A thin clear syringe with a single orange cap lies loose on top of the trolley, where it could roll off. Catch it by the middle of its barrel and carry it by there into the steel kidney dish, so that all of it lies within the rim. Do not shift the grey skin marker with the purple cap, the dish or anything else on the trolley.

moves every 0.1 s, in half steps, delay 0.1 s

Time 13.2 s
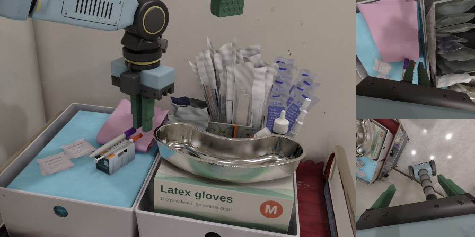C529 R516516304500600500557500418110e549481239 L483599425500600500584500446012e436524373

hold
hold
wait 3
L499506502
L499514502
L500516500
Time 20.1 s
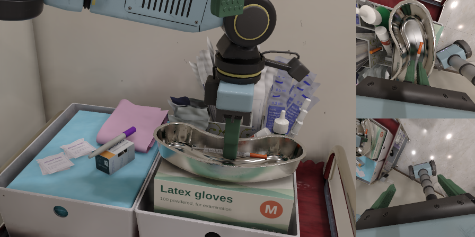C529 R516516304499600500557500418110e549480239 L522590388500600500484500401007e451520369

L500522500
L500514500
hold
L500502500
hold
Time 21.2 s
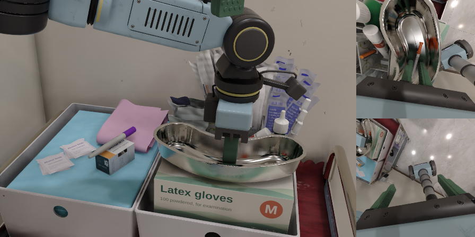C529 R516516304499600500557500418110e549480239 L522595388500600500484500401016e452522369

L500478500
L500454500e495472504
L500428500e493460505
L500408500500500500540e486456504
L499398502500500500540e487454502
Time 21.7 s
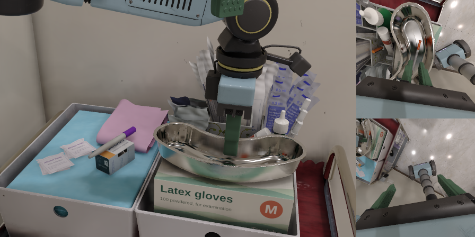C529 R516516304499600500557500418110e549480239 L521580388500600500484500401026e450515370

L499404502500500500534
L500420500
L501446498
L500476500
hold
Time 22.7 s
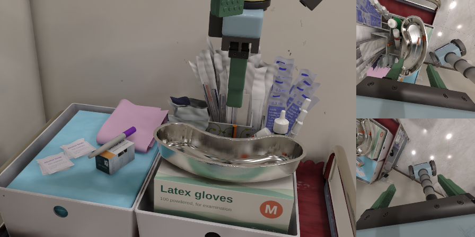C529 R516516304499600500557500418110e549480239 L521562388500600500484500401060e449507369

hold
hold
hold
hold
hold
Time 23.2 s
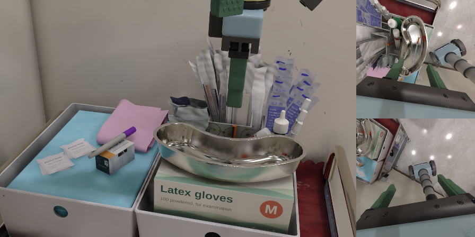C529 R516516304499600500557500418110e549480239 L521562388500600500484500401060e449507369

done
